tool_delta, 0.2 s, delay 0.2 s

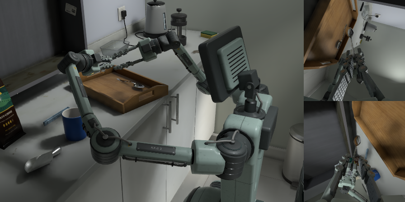R -150 494 1366, -94 33 -12, 34 82 -46, 30. L -177 479 1322, 43 31 85, -34 -82 47, 8. Camera 666, -1 44 90, 100 1 0

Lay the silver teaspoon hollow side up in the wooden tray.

R500499529500501500500 L500500500500500500497
